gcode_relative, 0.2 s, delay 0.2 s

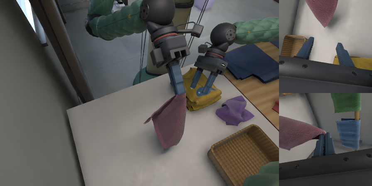R 795 -33 381, 76 36 -54, 49 23 84, 2. L 648 90 206, 67 -26 -69, -73 -43 -54, 57. Base. Camera 1041 -117 716, -56 -4 -83, -10 99 2

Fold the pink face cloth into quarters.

T1 G91 G1 X-5.4 Y13.1 Z1.8 A-0.7 B0.7 C-4.1 S0.0
T2 G91 G1 X-18.0 Y9.9 Z-1.4 A0.2 B2.0 C0.4 S47.4
